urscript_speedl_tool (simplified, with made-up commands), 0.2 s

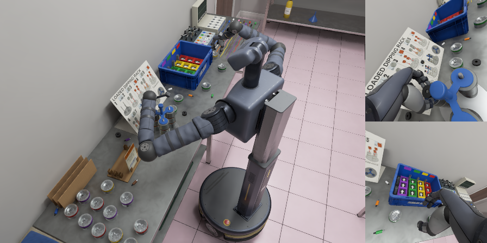R 189 992 1534, -7 100 -6, -63 0 78, 42, tips 15 18 125, 24 75 126, 6 75 125, -10 40 66, -22 39 60. L -221 1123 1126, 1 100 0, 29 0 -96, 32, tips 15 -22 124, 24 -70 125, 6 -69 125, -10 -40 66, -21 -39 60. Base. Camera 1305, -3 74 67, 100 4 0

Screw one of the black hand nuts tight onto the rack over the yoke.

right: speedl(in_tool([0.000, 0.000, 0.000, 0.00, 0.00, 0.00]), a=5)
right: rq_move(143)
right: set_thumb([0.000, 0.000, 0.000])
right: set_index([0.000, 0.000, 0.000])
right: set_middle([0.000, 0.000, 0.000])
right: set_ring([0.000, 0.000, 0.000])
right: set_little([0.000, 0.000, 0.000])
left: speedl(in_tool([-0.002, 0.001, -0.003, 0.02, -0.04, 0.04]), a=5)
left: rq_move(190)
left: set_thumb([0.001, -0.013, 0.000])
left: set_index([0.000, 0.019, 0.000])
left: set_middle([0.000, 0.019, 0.000])
left: set_ring([0.000, 0.000, 0.000])
left: set_little([0.000, 0.000, 0.000])
set_base([0.000, 0.000, 0.00])
